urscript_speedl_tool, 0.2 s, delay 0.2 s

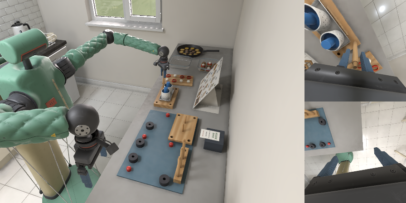R -197 587 429, 0 100 0, -21 0 -98, 110. L 70 892 1545, 0 100 0, -43 0 90, 32. Base. Camera 1900, -2 60 80, 100 3 0

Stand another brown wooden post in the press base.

speedl(in_tool([0.000, 0.000, 0.000, 0.00, 0.00, 0.00]), a=5) # right
rq_move(0) # right
speedl(in_tool([0.004, 0.000, -0.115, 0.00, 0.00, 0.00]), a=5) # left
rq_move(181) # left
set_base([0.000, 0.000, 0.00])
